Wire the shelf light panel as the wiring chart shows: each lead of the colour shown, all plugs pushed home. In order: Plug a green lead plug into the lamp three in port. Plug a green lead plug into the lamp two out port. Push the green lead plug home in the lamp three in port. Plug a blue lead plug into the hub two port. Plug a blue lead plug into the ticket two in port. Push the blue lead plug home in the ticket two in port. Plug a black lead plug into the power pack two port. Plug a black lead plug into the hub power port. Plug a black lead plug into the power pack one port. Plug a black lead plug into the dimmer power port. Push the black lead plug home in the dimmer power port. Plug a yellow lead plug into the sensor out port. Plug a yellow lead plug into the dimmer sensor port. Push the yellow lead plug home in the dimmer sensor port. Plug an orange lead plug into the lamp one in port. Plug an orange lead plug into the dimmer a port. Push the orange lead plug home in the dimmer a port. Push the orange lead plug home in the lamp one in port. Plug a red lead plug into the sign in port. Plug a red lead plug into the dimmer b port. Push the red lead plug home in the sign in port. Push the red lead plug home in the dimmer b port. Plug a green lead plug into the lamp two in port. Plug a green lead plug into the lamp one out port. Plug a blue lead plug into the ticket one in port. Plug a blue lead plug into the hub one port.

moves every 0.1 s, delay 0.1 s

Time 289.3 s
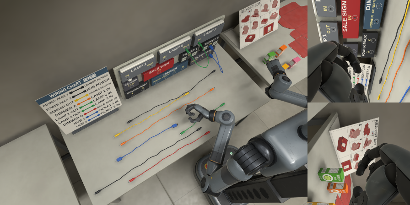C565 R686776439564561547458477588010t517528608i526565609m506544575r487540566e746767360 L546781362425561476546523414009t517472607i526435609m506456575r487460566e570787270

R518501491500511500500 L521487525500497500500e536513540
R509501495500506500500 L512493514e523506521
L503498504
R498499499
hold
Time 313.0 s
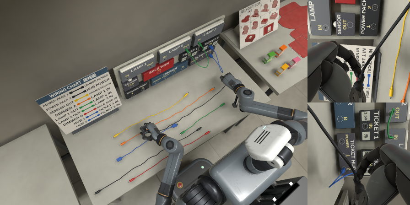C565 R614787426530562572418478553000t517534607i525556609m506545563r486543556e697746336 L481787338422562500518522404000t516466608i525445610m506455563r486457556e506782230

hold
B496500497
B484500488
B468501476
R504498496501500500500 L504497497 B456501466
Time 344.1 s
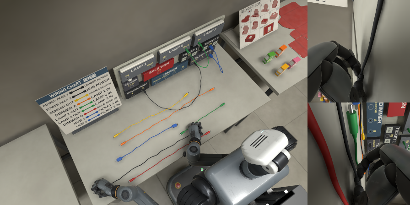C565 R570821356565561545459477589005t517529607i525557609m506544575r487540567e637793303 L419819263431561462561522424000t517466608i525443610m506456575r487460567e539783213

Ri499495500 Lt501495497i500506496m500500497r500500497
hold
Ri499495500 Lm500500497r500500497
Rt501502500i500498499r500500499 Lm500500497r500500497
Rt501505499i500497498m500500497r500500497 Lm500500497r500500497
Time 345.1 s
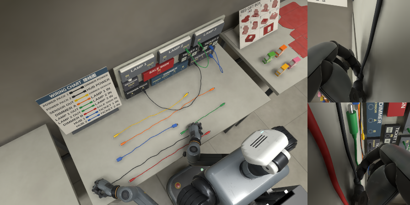C565 R570821355565561545459477589001t517532607i525554608m506544571r487541563e637793303 L419819263431561462562522424000t517466607i525443608m506456567r487459559e539783213

R500501500t501507498i499491496m500500497r500500497 L501502499t501493498i499507497m500499498r500499499
R499490501500499500500t502512495i499487493m500500497 L502492503500501500500t502488495i499512494
R497478504500497500500t502515494i499485491m500500497r500501497 L503480509500503500500t503486493i499514492m500499499r500499499
R492472510500493500500t502511495i499489493m500500497 L507471520500507500500t502489495i499511494
R487471516500489500500t502507497i500493495m500500497r500501498 L512471530500511500500t502493497i499507496m500500499r500499499e485488482
R484475520500487500500m500501498r500501499 L515476538500513500500
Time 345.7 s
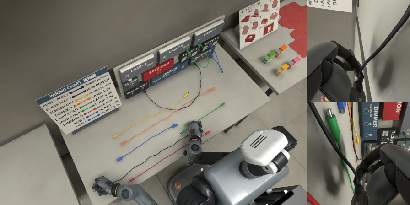C565 R568813358562562549455478586000t516532607i524553610m506544566r487541558e637793305 L420812268429561465557522421000t516465607i525444609m506455564r486458557e537781209

R483481522500485500500t502508497i499491494r500501499 L516482542500514499500
R482486522500484500500t502510496i499490493 L516486544500516499500
R481488523500484500500t503511495i499489492 L517489545500517500500i499508495
R481490523501484501500t503513494i499487491 L517491545501516500500
R481493523501484501500t503514493i499486490e508496524 L517493546501516499500
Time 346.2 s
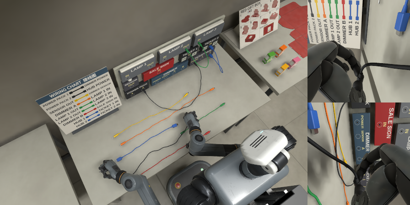C565 R558803370547562563432479571001t516532607i524553609m506545564r486543557e638793315 L429802292422561486533521408000t517465607i525444609m506455563r486457556e526776204

R482494524500483500500t503515493e508495525 L517495546500517499500
R481495524500483500500e508494523 L517495546500517500500
R481497523500483501500e507493523 L517496546501517499500t502491496i499510494
R481497523500484501500e507492523 L517498546501517499500t503489495i499511493
R481498523500484500500e506491524 L518499546500517500500t503488494i499512492
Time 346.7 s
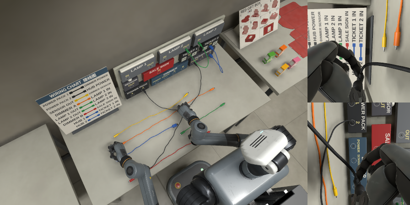C565 R546800384524562575414478546001t516532607i524553609m506545564r486543557e642790328 L439799318422562511503522402000t517466607i525444609m506455563r486457556e511774208

R481499523500483500500 L518499546500516499500t503486493i499514491
R481500524499483501500 L517499546500516499500t504485492i499515490
R481500524499483501500 L517500546500517499500
R481501523500483500500 L518501546500517499500
R481501523500483500500 L518501546500517499500
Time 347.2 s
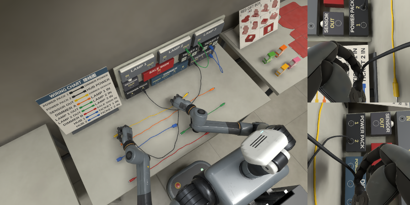C565 R534799397500562578404478517001t516532607i524553609m506545564r486543557e644785342 L449798345430562534473521406000t517465607i525444609m506455563r486457556e493771219

R481502524499484500500 L518501547501517499500
R481503524499484500500 L518502547501517499500
R481503523500483500500 L518503546500517499500
R481504523500483500500 L518503546500518499500
R482504523499484500500 L518503546500517500500
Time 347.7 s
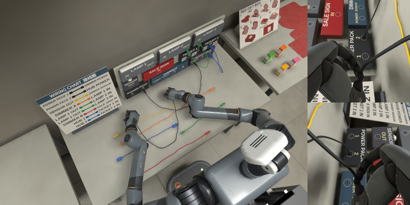C565 R523800410476562574403479487001t516532607i524553609m506545564r486543557e643775357 L459800371444563554445521419000t517465607i525444609m506455563r486457556e477765238

R482504523499484500500 L517503544500516500500
R485504520500486500500 L515502538500514499500
R489503515500490500500 L511501529500511499500
R495502508499494500500t504513494i499487490 L506501516500506499500
Rt504511495i499488491
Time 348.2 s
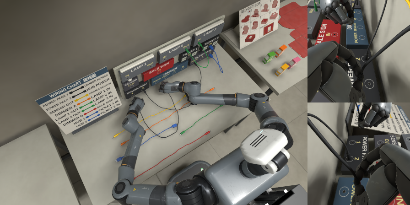C565 R513801421458563566410478462001t516532607i524553609m506545564r486543557e637760372 L468801393461563567426521436000t517465607i525444609m506455563r486457556e467753261

Rt503507498i499492495m500500499r500501499 L502499500500501500500t504487493i499514491
R500500499t503506498 Lt503491496i499510494
Lt503493497i500508495
R499502501t502508497i499491494m500500501r500500501 L500502501t502492497i499509495
R496509503t502511495i499489492 L500508505t503489495i499511493
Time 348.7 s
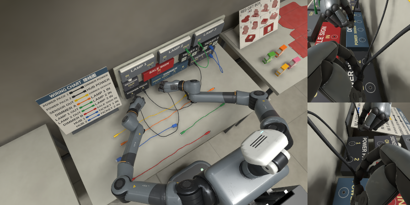C565 R513801422456563564411478461001t517531608i524553609m506545563r486543556e637758373 L468801395462563568424521438000t517466607i525444609m506455563r486457556e467751263

R492516505 L499515510
R489520506t503513495i499487492 L498517513t503488495i499512493
R489518508500500499500 L498515514
R492512507 L498510510t503488494
R494504506t503514494i499486491 L497503507i499512492
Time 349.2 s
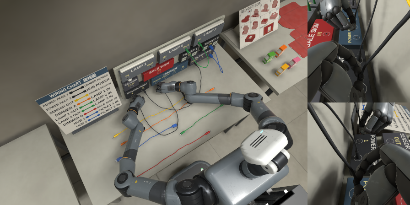C565 R508810425457563564411479461001t517531608i524553610m506545564r486543557e629761372 L468808400462563568425521438000t517466608i525444610m506455563r486457556e470754269

R496501505t503513494i499487491 L497501506
R497500505 L497500505
R498500504 L498499504
hold
hold
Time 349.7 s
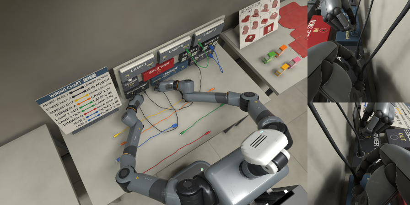C565 R506811428457563564411479461001t517531608i524553610m506545564r486543557e625761372 L466809403462563568425521438000t517466608i525444610m506455563r486457556e470754274

hold
hold
R499502501 L499501501
R498503502 L499502503
R498502503 L499501504
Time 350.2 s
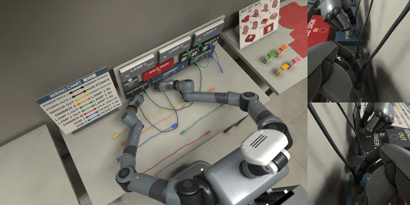C565 R506811428457563564410479461001t517531608i524553610m506545564r486543557e625761372 L466809403462563568425521438000t517466608i525444610m506455563r486457556e470754274

R499500503 L498499503
R498499503 L498499503
R498500503 L498500502
R499500503t504514494i499486490 L498500502t503487493i499513491
R498500503t504517492i499484488 L498500503t503488494i499512492
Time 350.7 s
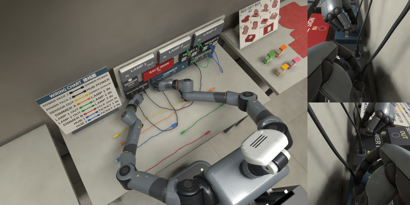C565 R505812429457564564411479461001t517531608i524553610m506545564r486543557e623760373 L465810405462563568425521438000t517466608i525444609m506455563r486457556e471753276

Rt504519490i499482486 Lt503486493i499513491
R499500503t504522489i498481484 Lt503484492i499515490
Rt505524487i499479482 Lt504482490i499517488
Rt505526485i498477480 Lt504479488i498519486
Lt505477486i499521484
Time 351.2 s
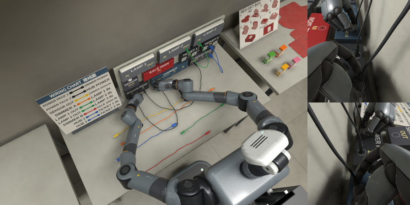C565 R505812430457563564411479461001t517531608i524553610m506545564r486543557e623760373 L465810405462563568425521438000t517466608i525444609m506455563r486457556e471753277

Lt505475484i498522482
Lt506475485
hold
L498500502
R498500504
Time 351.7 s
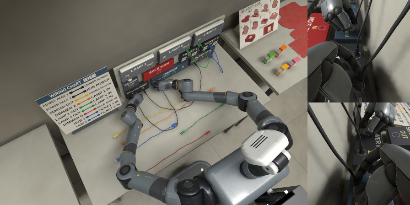C565 R505812430457564564410479461001t516531608i524553610m506545564r486543557e623760373 L465810405462563568425521438000t517465608i525444609m506455563r486457556e471753277

L498500503
hold
L497500504
hold
hold
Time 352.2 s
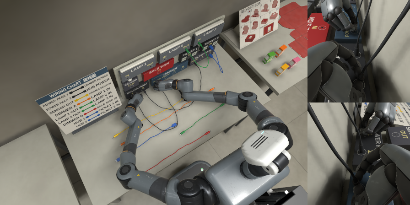C565 R505812430457563564411479461001t516532608i524553610m506545564r486543557e623760373 L465810406462563568425521438000t517465608i525444609m506455563r486457556e471752277

hold
R498500504 L497500504
hold
R497500505 L497500505
L497500505
hold
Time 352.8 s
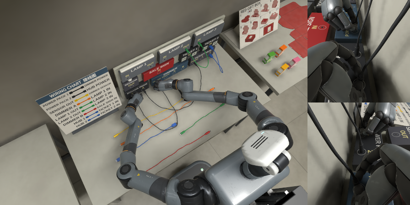C565 R505812430457563564411479461001t516531608i524553610m506545564r486543557e622760373 L465810406462563568425521438000t517466608i525444609m506455563r486457556e471752277

hold
R499500502 L497499505
R500500499
R500500498
R500500497t506522488i499480483m500500499r500500499
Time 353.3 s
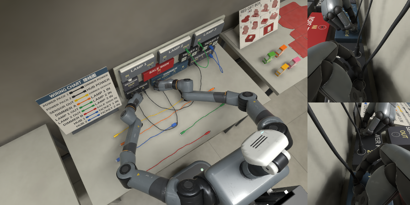C565 R505812430457563564410479461001t516532608i524553610m506545564r486543557e623760373 L465809406462563568425521438000t517466608i525444609m506455563r486457556e471752277

Rt506518490i499483486
Rt506519490
hold
Rt505514493i499487490
Rt505513494i499488491 L497499504500500502500
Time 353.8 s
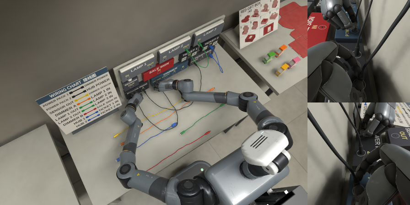C565 R505811429457563564410479461001t516531609i524552610m506545563r486543556e623760372 L465809406462563568425521438000t517466608i525444609m506455563r486457556e471752277

R501500498501500501500 L497499505496500507500
R502499497502500502500 L498499505492500513500
R500500500 L498499505491500516500
R497500504 L498499505491500517500
R498501505 L498499505490500517500
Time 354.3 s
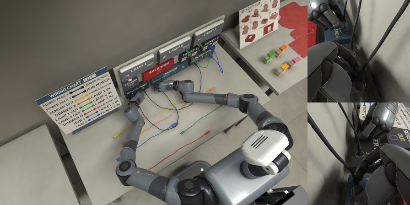C565 R506811428456561565411478460001t517531609i524552610m506545563r486543556e625763371 L465810406450562561423500437000t518466608i525444609m506455563r486457556e470749280

L497499505491500515500
R500501501501500500500 L496498504498500503500
L496498503506500491500
L495499503510500485500
L495499503510500483500
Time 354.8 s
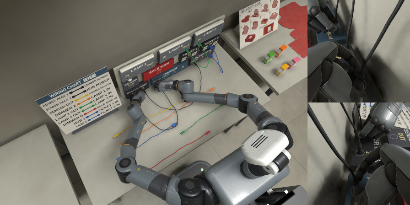C565 R505811429455561566411478460001t517531609i524552610m506545563r486543556e624763371 L465809406447561559423493437000t518466608i525444609m506455563r486457556e469746282

L495499503510500484500
L496499503511499484500
L496500503511499484500
L496500503509500486500
L497499504502500497500
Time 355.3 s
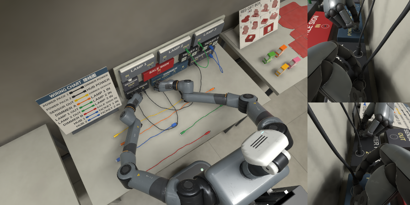C565 R505811429456561566411478460001t518531609i524552610m506545563r486543556e624763371 L464809406466563570426529439000t517466608i525444609m506455563r486457556e471753277

L498499504495500508500
L498499504495500509500
hold
hold
hold
